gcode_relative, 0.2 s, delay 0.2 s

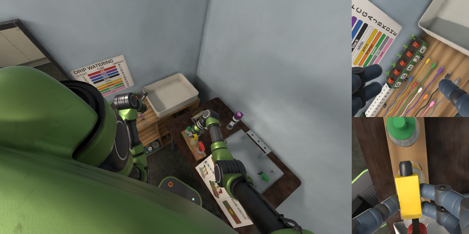R 488 100 183, 1 0 -100, 81 -59 0, 16, tips 0 -17 143, 12 16 146, -12 17 145. L 396 484 438, 46 63 -62, 15 -75 -65, 66, tips 0 42 145, 12 -41 147, -12 -41 146. Base. Camera 88 35 1069, 45 26 -85, 50 -87 0

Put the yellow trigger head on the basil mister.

T1 G91 G1 X0.5 Y-0.8 Z7.3 A0.0 B0.0 C0.0 S1.8
T2 G91 G1 X0.5 Y0.1 Z-0.2 A0.0 B0.0 C0.0 S66.5
